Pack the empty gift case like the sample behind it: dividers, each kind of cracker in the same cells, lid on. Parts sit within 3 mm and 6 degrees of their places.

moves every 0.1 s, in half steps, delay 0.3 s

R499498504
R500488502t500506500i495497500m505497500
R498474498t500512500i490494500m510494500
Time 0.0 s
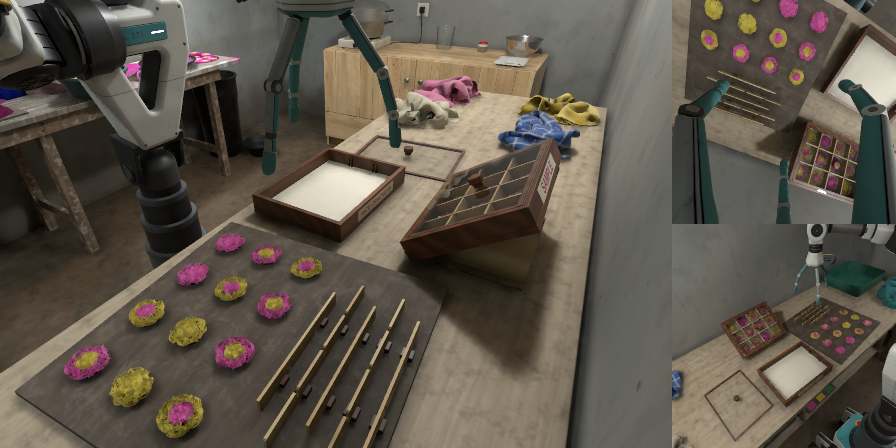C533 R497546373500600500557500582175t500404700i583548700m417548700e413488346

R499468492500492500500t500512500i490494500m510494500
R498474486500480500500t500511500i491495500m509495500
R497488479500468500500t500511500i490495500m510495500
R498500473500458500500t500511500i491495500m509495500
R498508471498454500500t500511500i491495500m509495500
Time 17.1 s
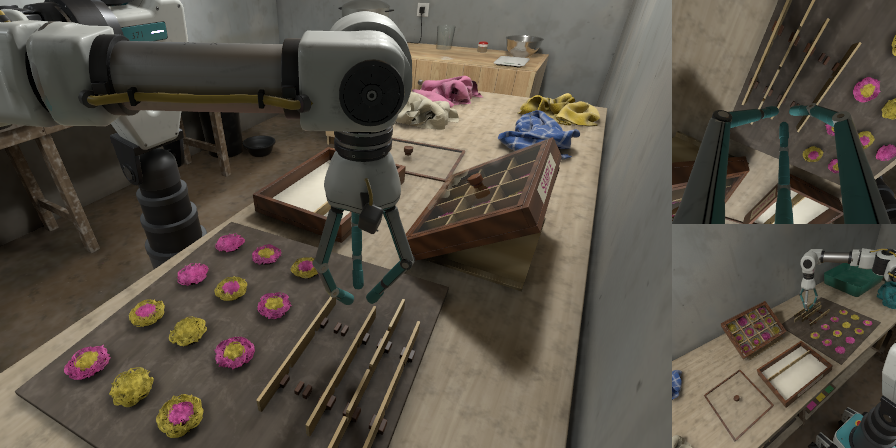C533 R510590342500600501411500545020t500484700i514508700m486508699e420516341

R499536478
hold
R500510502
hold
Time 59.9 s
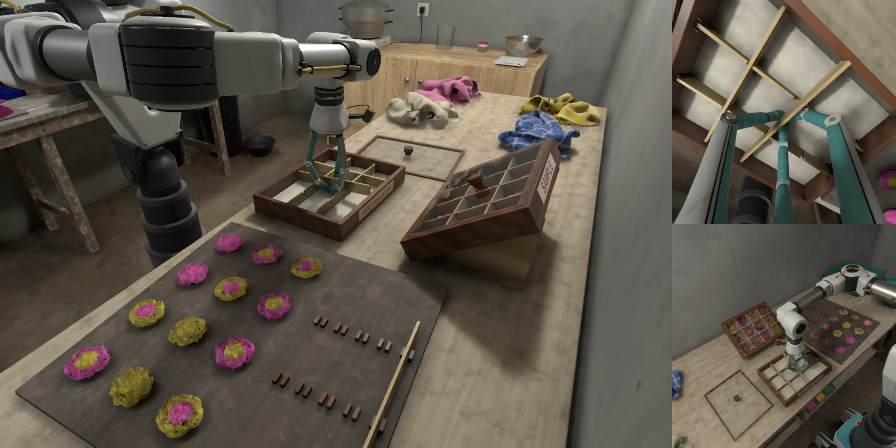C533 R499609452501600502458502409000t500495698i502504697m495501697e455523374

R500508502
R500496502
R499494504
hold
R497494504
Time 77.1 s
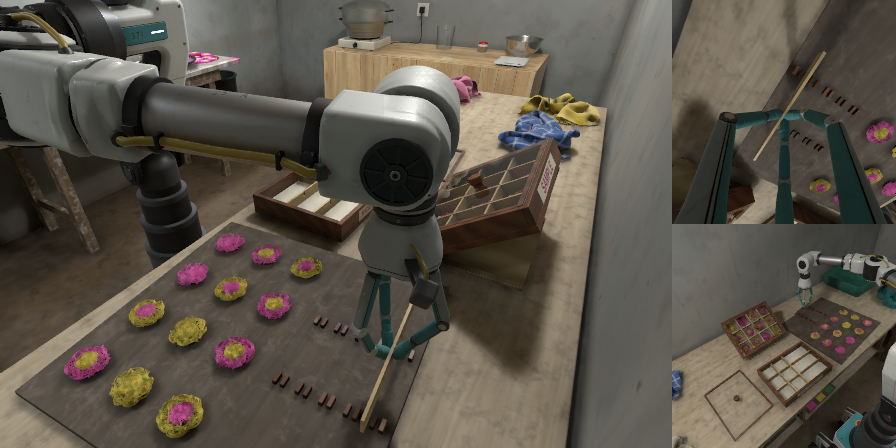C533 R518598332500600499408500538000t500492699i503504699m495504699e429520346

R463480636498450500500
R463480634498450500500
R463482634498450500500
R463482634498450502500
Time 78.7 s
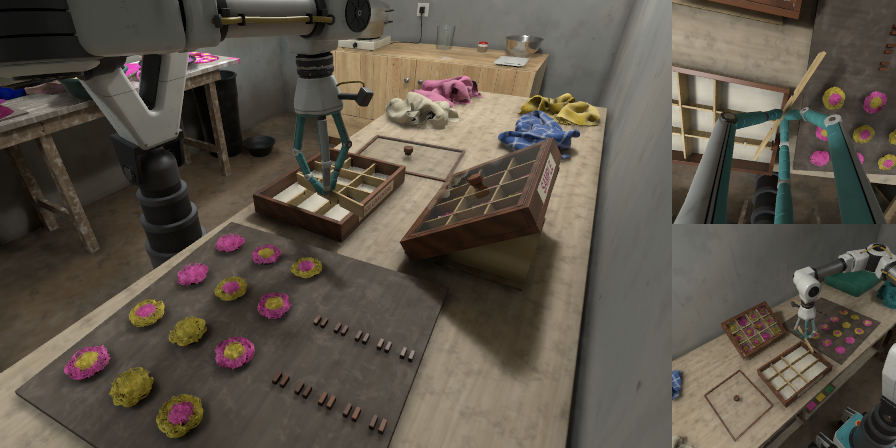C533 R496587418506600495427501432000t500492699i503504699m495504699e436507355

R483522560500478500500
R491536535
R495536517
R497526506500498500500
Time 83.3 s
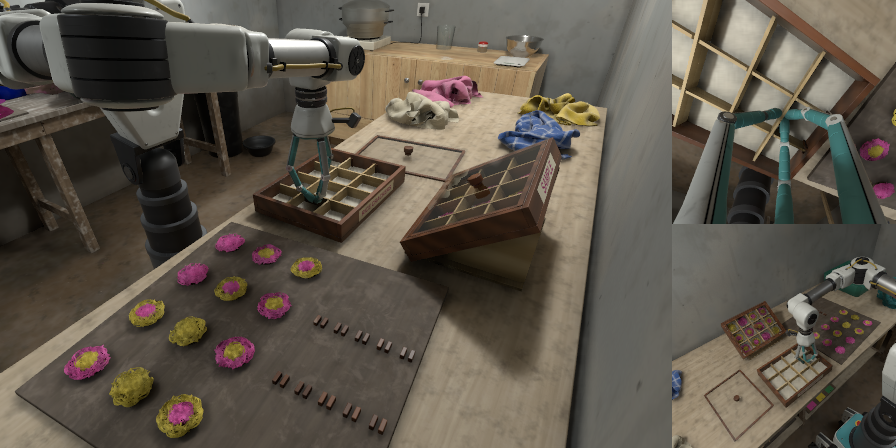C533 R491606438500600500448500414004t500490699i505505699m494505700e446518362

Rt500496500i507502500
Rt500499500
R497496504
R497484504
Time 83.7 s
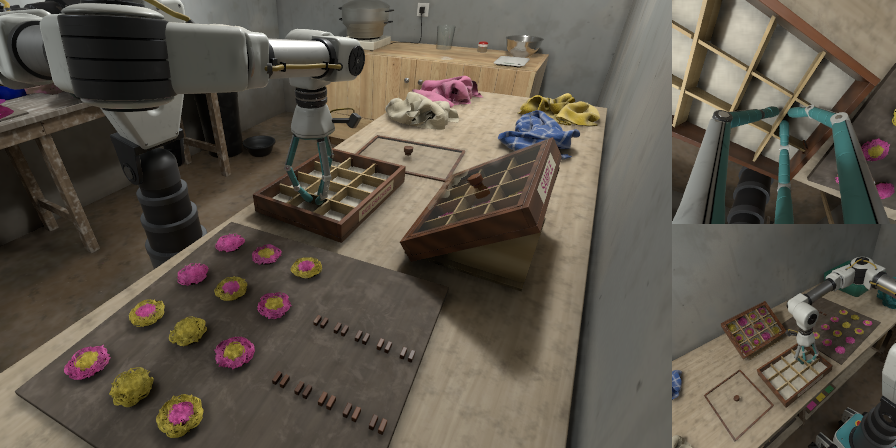C533 R491606438500600500448500415020t500483699i513508699m487508700e446519362

R498468502
R497450495500502500500
R492442487500506502500
R485452480501520504500
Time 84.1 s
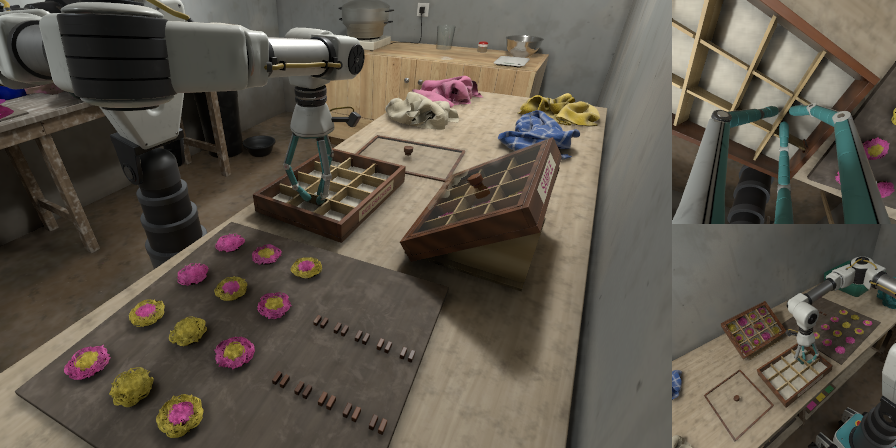C533 R490604438500600500448500414020t500483699i514508699m486508700e446518362

R482466475503532505500
R477482466505540507500
R473490462505544507500
R472494457505546507500
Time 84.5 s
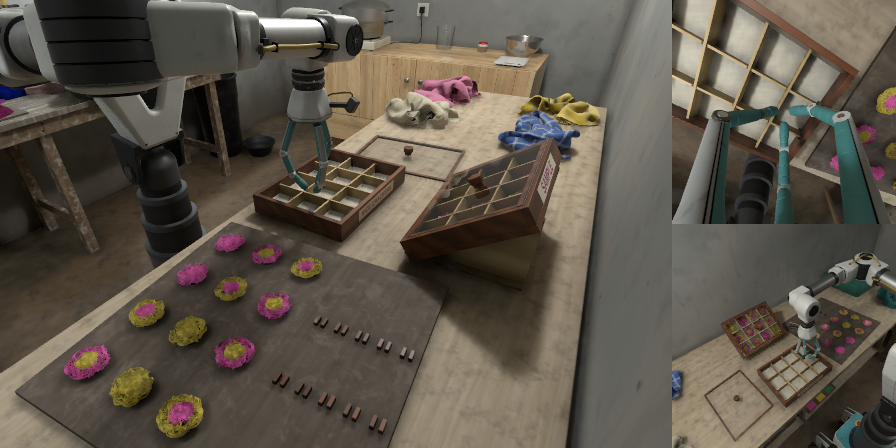C533 R489597436499600501443500418020t500483699i514508699m486508700e444514361

R470496457505548509500
R470496457505548509500
R470496455505548509500
R470494455505548507500e447500460
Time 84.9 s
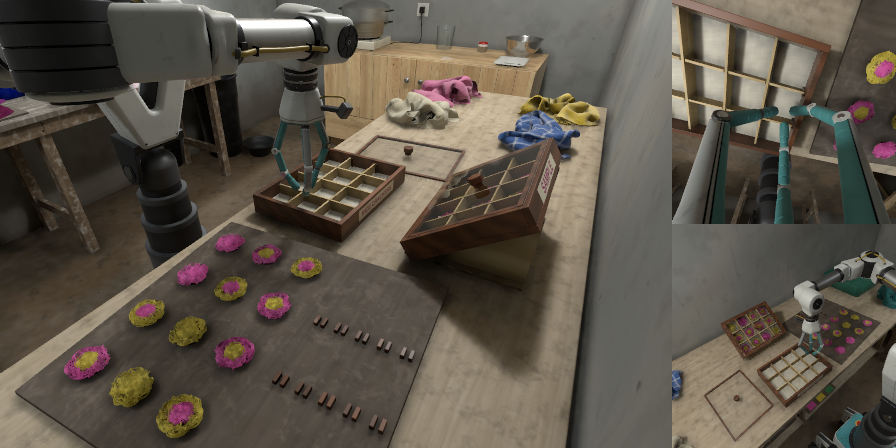C533 R484595428496600505422500437020t500483699i514508699m486508700e436514353

R468494455505546507500
R470494455505546507500
R470494455505546507500
R470496455505548509500
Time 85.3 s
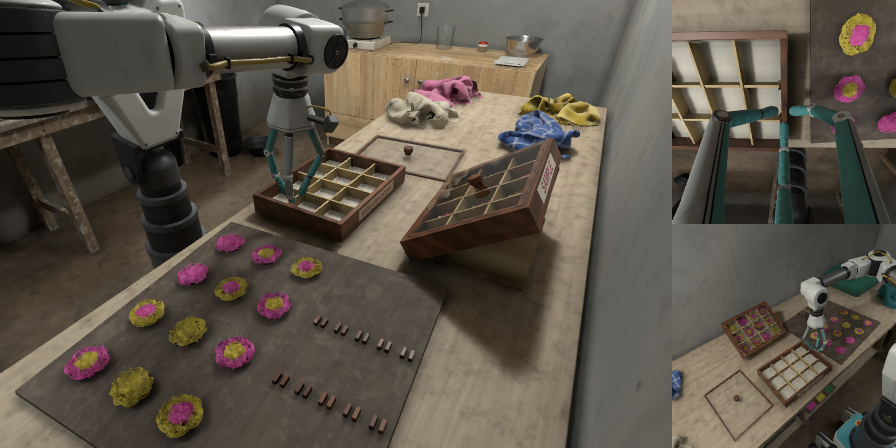C533 R479595421494599509408498460020t500483699i514508699m486508700e427515346

R468496455505548509500
R468496457505548509500
R468494457505546507500
R470496459505546507500
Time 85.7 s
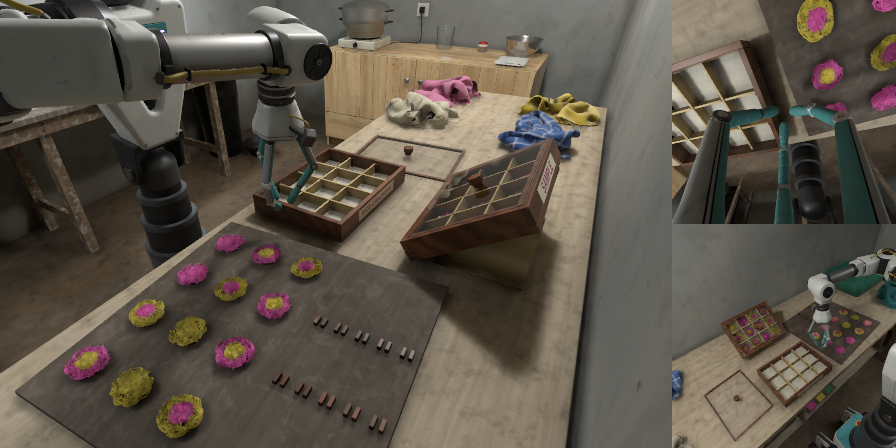C533 R475594414493599514402496482020t500483699i514508699m486508700e420515341

R473498462505546507500
R475508466505540507500
R480520471503530507500e450510480
R485532481501518504500
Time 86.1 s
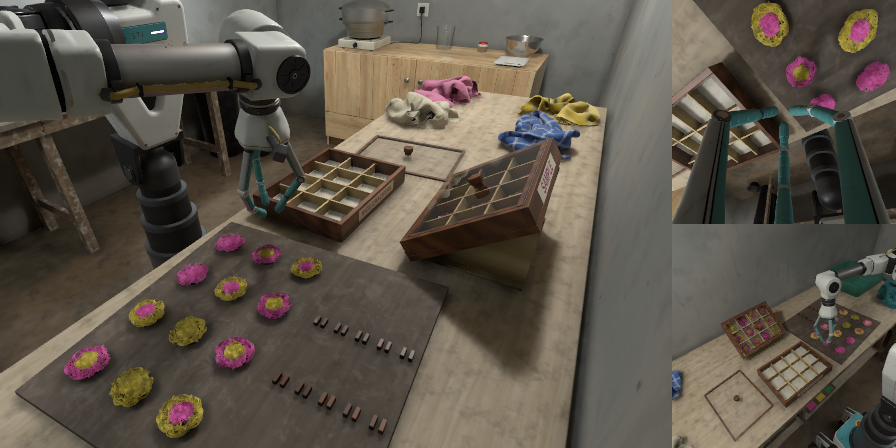C533 R469594406494598519401491511020t500483699i514508699m486508700e407517335

R491536491
R496528497500504500500
hold
hold
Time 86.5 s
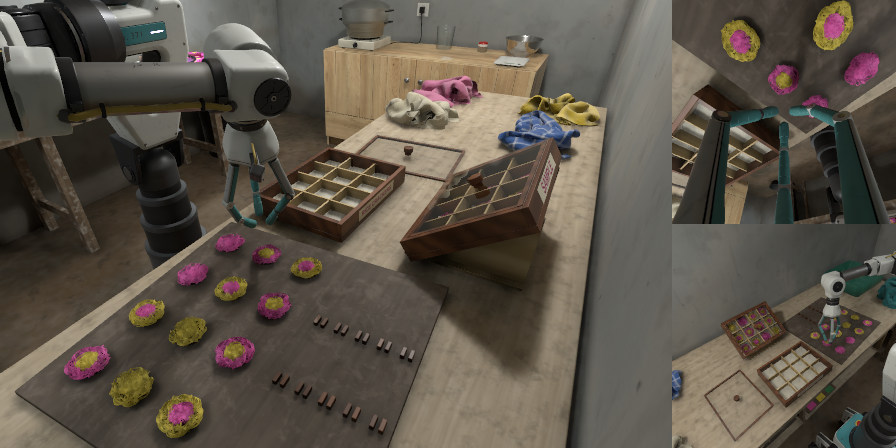C533 R467597403494597522404488524020t500483699i514508699m486508700e402518333

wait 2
Rt500495500i504503500m507496497
hold
Rt500495500i505503500m507496497
Rt500495500i505503500m507496497
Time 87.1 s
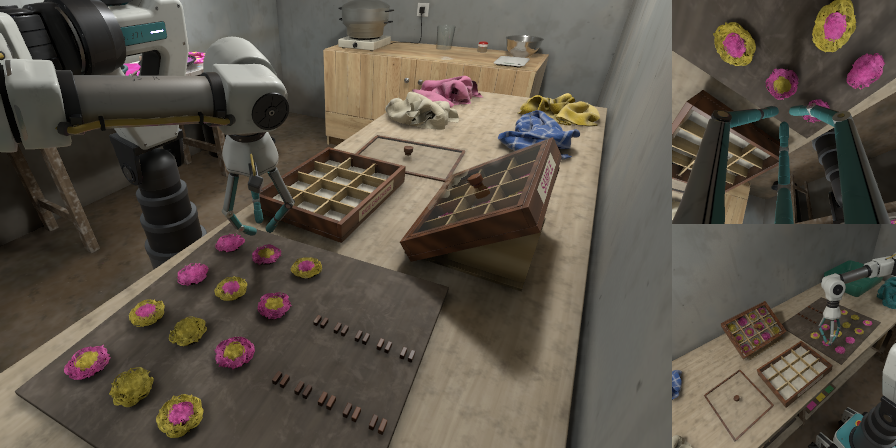C533 R467600402494597522404489525020t500483699i514508699m486508700e401520332

Rt500494500i505503500m507496497
Rt500494500i505503500m507496497
Rt500494501i506503501m507496497
Rt500494500i506503500m507496496
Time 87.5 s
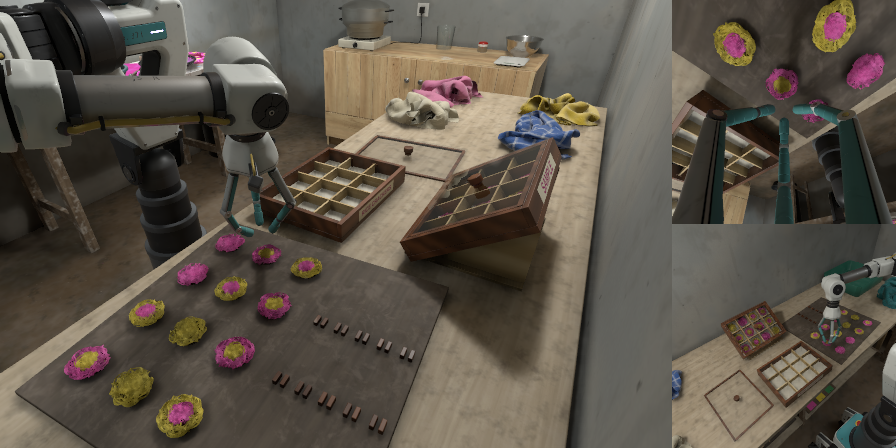C533 R467600402494597522404489525023t500476699i521512699m496503695e401520332

Rt500494500i505503500m506496496
Rt500495500i505503500m506496496
Rt500494500i505503500m506496496
Rt500494500i505503500m506496496
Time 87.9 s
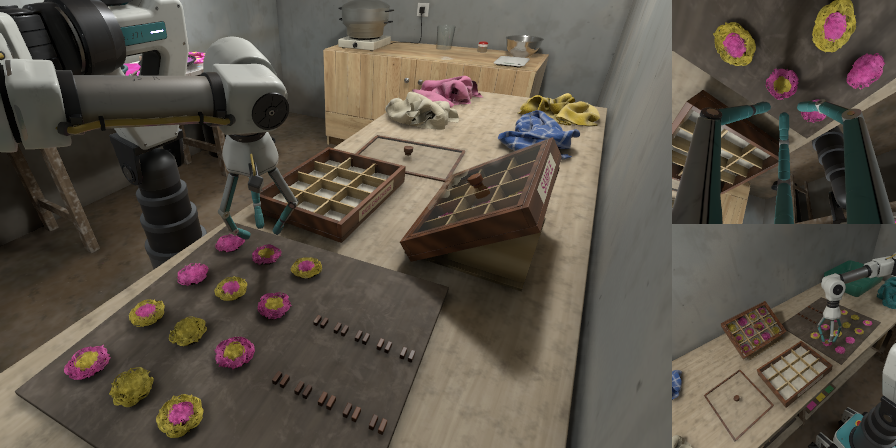C533 R467600402494597522404489525032t500468700i527516700m504498692e401520332

Rt500495500i505503500m506496496
Rt500497500m506497496
Rm506497496
Rm504498497
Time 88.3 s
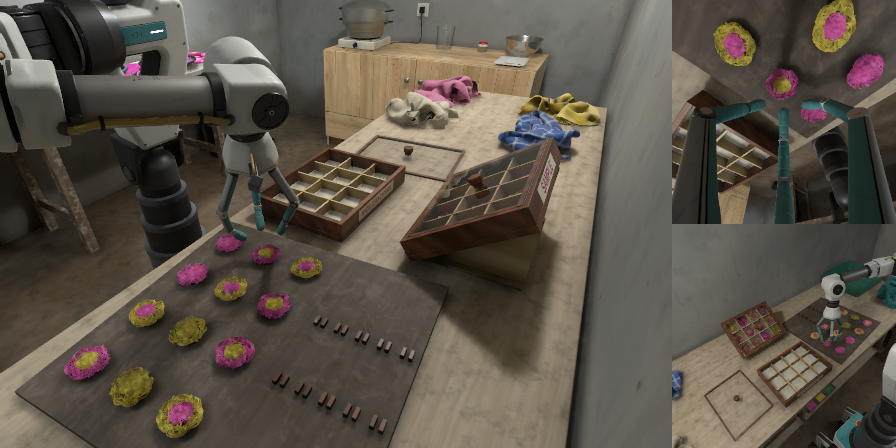C533 R467600402494597522404489525048t500461700i533519700m512493686e401520332

Rm503498497
hold
Rm501499498
Rm501499498
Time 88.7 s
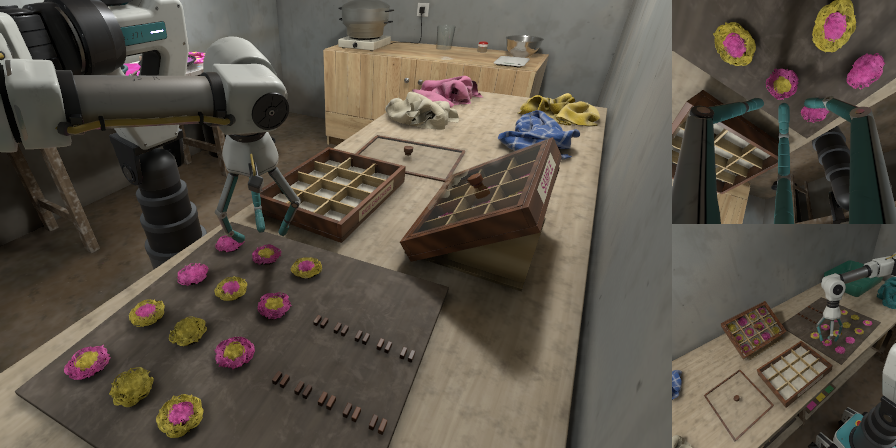C533 R467600402494597522404489525058t500458700i536521700m519489681e401520332

Rm501500498
Rm501500498
Rm501500498
Rm501499498
Rm501499498
Rm501499498
Rm501499498
Rm501499498
R500500502m501500498
R503506494m501500498
R509514483m501500498
R512524474m501499498
R512530472m501499498
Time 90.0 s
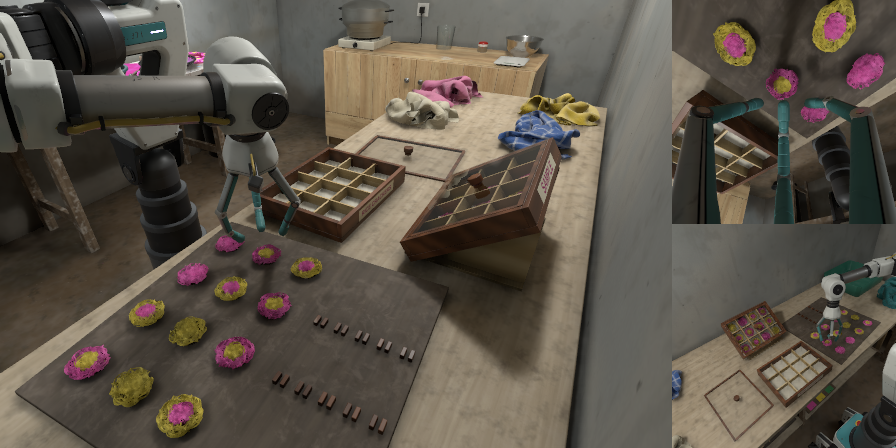C533 R467601402494597522404489525061t500458700i536521700m524486673e401520332

R509532479m501499498
R506530489m501500498
Rm501500498
Rm501500498
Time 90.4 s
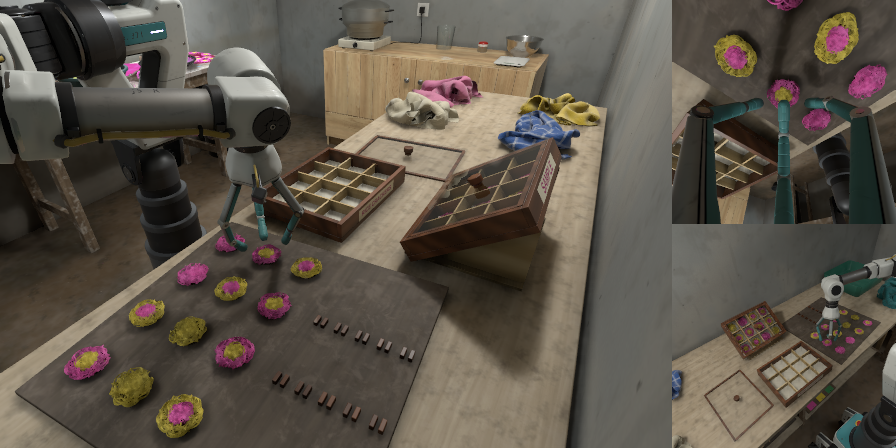C533 R468604398494597522404488525062t500458700i536521700m525486671e400522332

R500502502m501499498
Rm501499498
hold
Rm500500499
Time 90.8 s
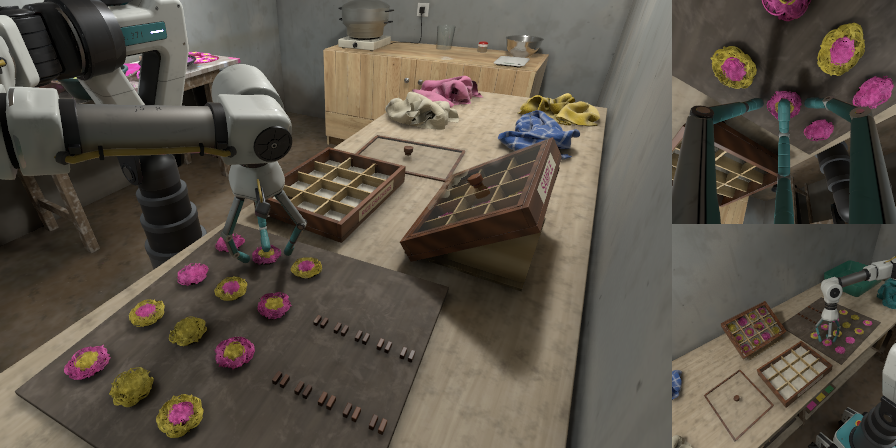C533 R469608397494597522404489525063t500458700i536521700m526485668e400524332

Rt500507500i494496500
hold
Rt500507500i494496500
Ri496498500
Rt500505499i494497499
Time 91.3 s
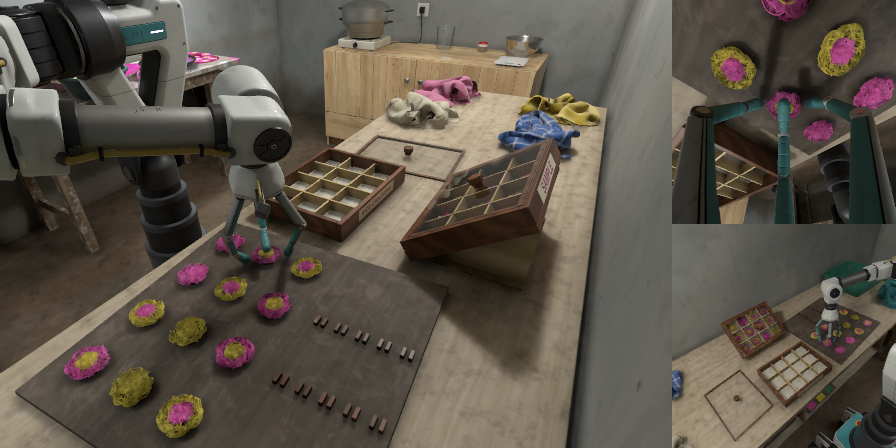C533 R469608397494597522404489525062t500460700i535520700m527485666e400524332

Rt500507499i494495499
Rt500508499i494494499
Rt500507499i495492499
Ri496491499
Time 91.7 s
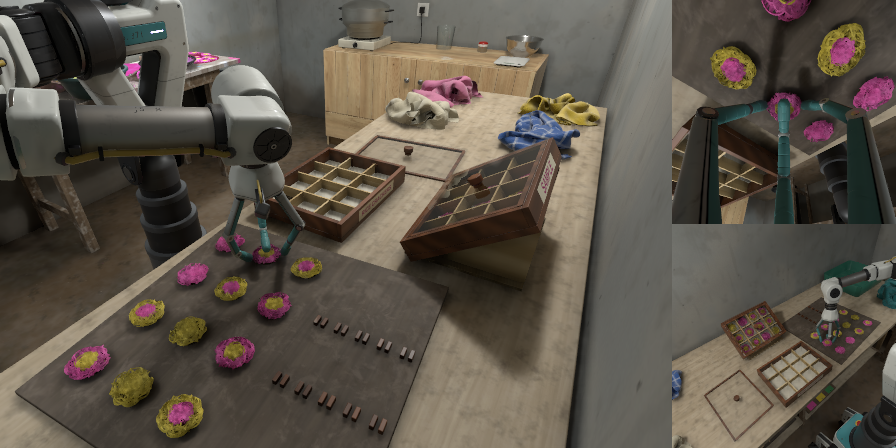C533 R469608397494597522404489525055t500465700i530519700m527485666e400524332

Rt500505499
hold
hold
R499482504
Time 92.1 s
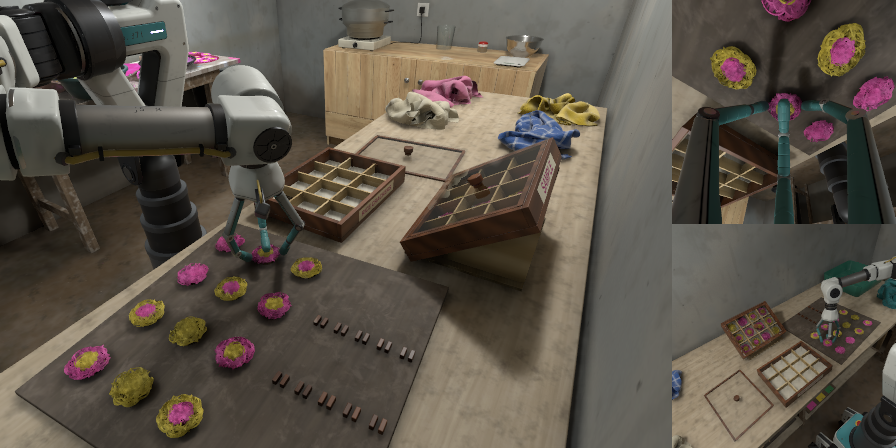C533 R469608397494597522404489525054t500467700i531519700m527485666e400524332

R503468507498500500500
R512452516492500499500
R524448530484500498500
R541452551475502494500e579442536
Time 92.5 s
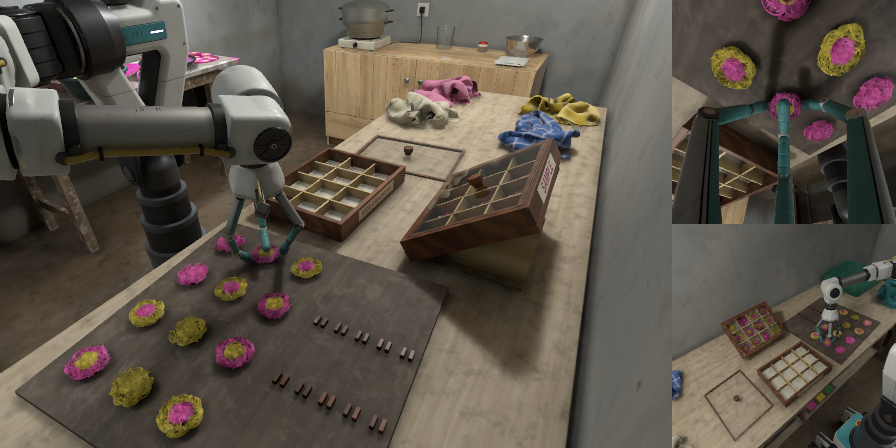C533 R469608397494597522404489525054t500467700i532518700m527485666e400523332

R558458570465502491500e613434558
R568462583459502490500e634430579
R574464588455502489500e641428598
R575466590453502489500
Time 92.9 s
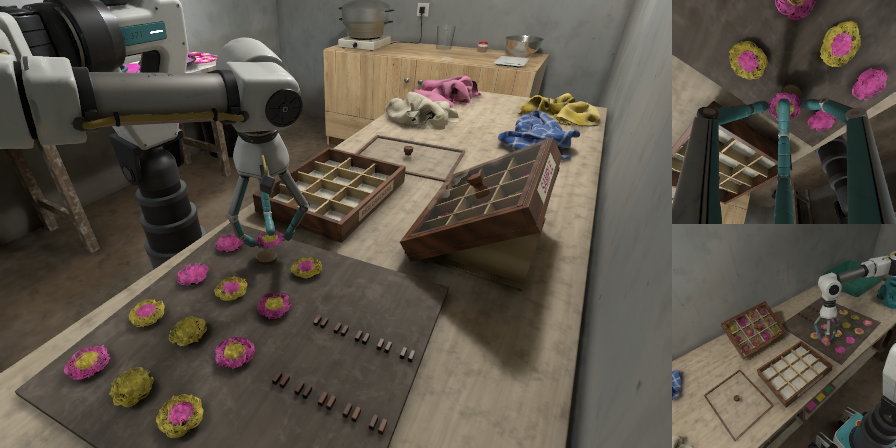C533 R472600400496599515404492526054t500467700i532518700m527485666e406518334

R575468590453502487500
R573468590453502487500
R572472586455502487500
R560488572463502488500
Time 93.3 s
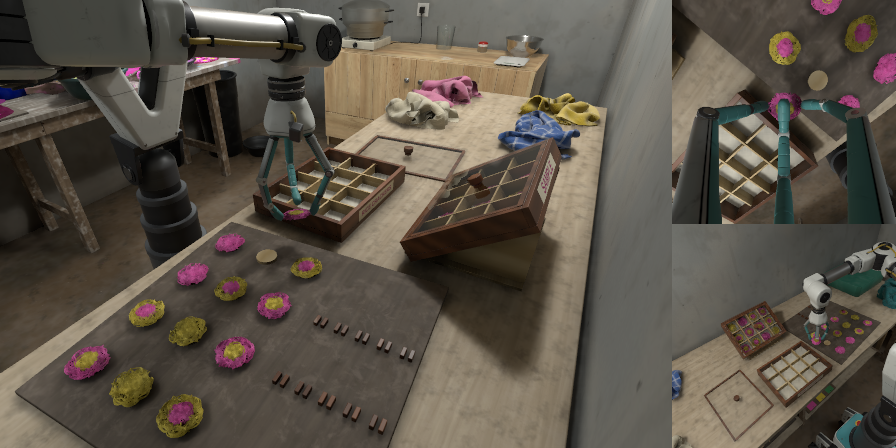C533 R486594413502599488404505528054t500467700i532518700m527485666e435503355

R546508556471502492500
R527524534
R514534516490500497500
R503528507
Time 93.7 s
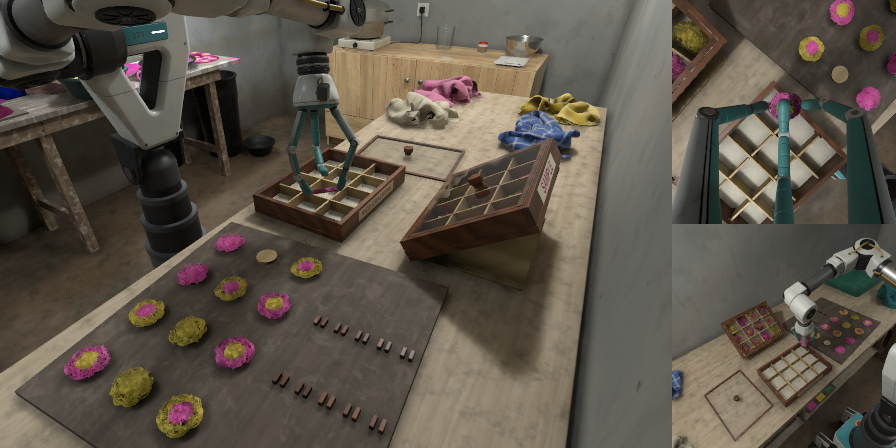C533 R498590424507594465405517526054t500467700i532518700m527485666e451497377

hold
hold
hold
hold
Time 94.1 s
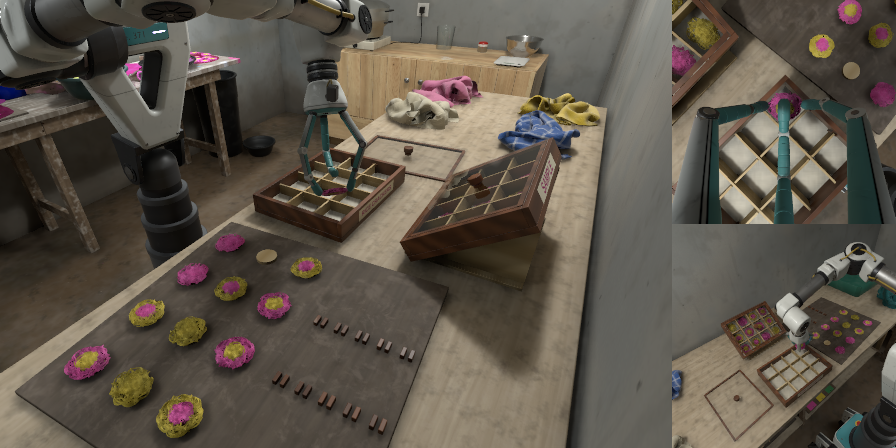C533 R500595427509591460405520525054t500467700i532518700m527485666e454499382

hold
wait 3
R500508502
R500520502500502500500
R497532504
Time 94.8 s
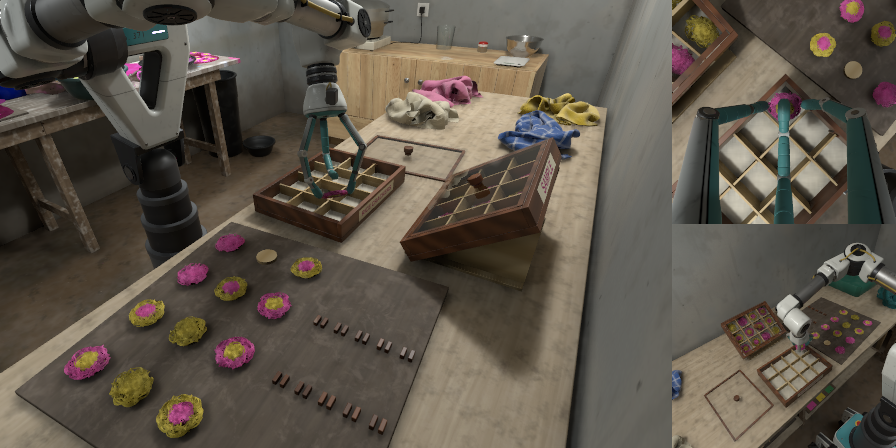C533 R500596427509591460405520525054t500467700i532518700m527485666e454499382

R497538504
R497538504
R500534502
R500528502
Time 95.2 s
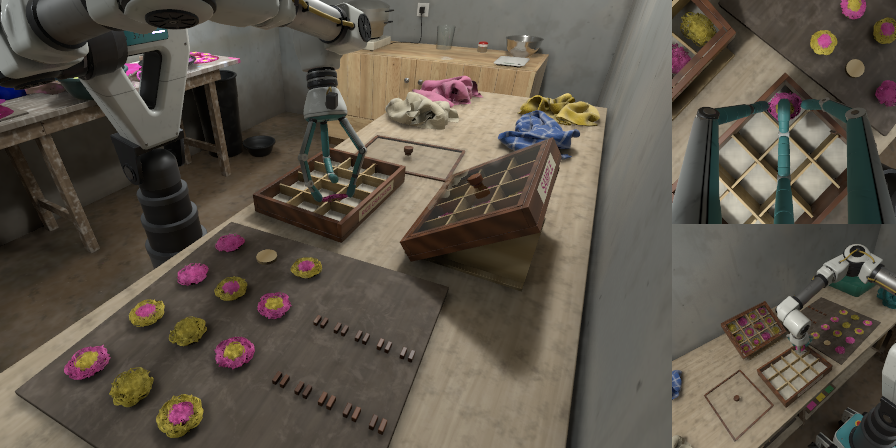C533 R500598427509591460406520526054t500467700i532518700m527485666e455501382

R497524504
R497516504
hold
hold
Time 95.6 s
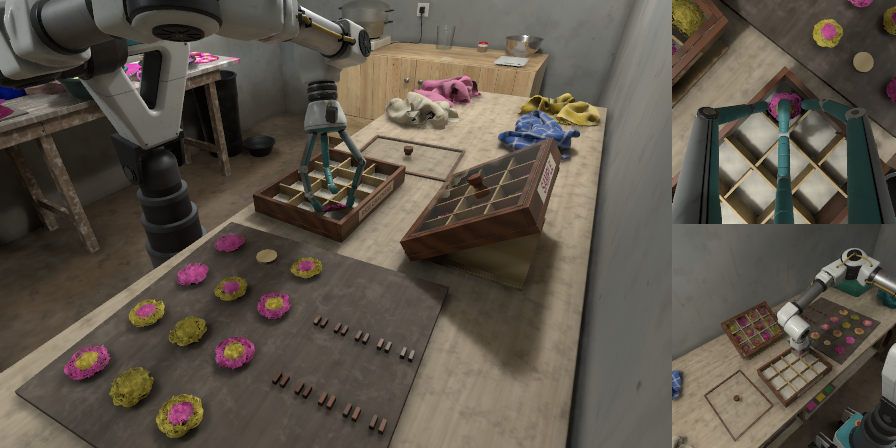C533 R500604427509591460406520526054t500467700i532518700m527485666e456504382

hold
hold
Rt500494500i504502500
Ri505503500
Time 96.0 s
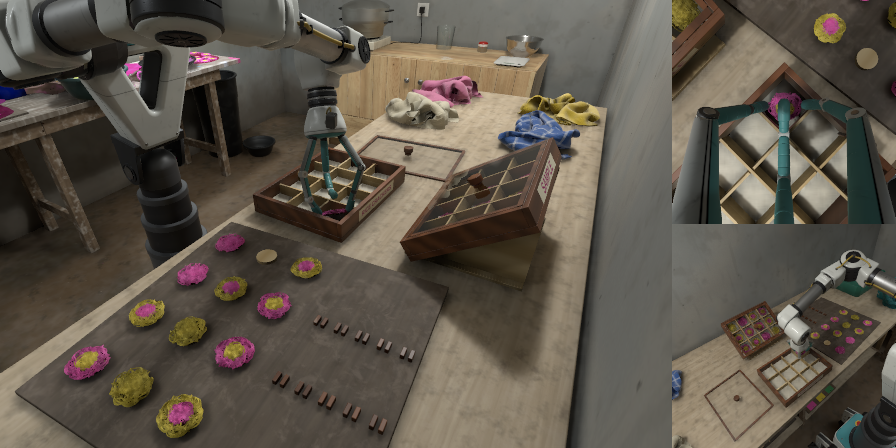C533 R500606427509591460406520526054t500467700i532518700m527485666e456506382

Rt500493500i505504500
R500498502t500497500i505504500
Rt500501500
Rt500503500i504503501
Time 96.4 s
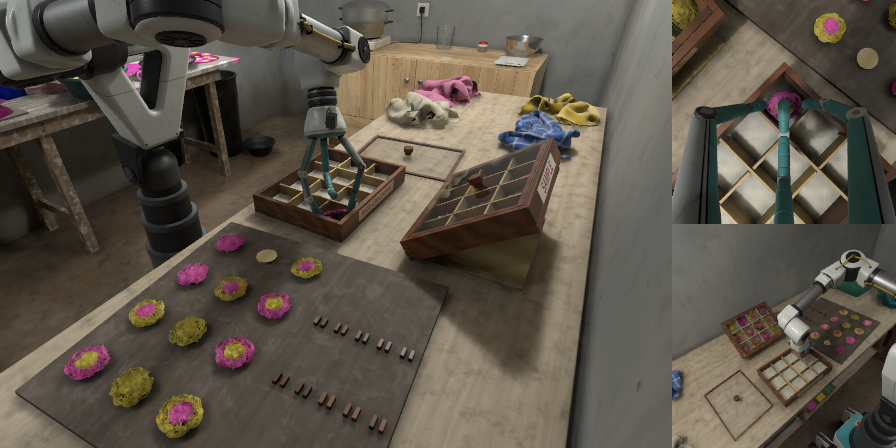C533 R500606427509591460406520526059t500461700i533519700m527485666e456506382

Rt500504500i503502501
Rt500501500i502501501
hold
Ri501500501
hold
Ri501499501
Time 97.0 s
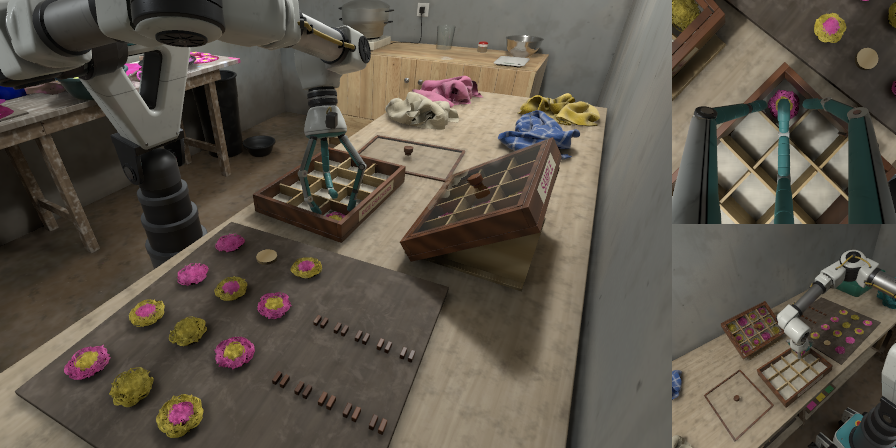C533 R500606427509591460406520526058t500463700i533519701m527485666e457505383

Ri502500500
R500500502500500500500i503500500
R500490502i503501499
R500476502i504501499
R499456496502500500500
R494442487506500501500t500499500i499500500
R487442468514500504500t500498500i498500500e458472441
R480454444525500506500t500498500
R473470425537500508500t500498500
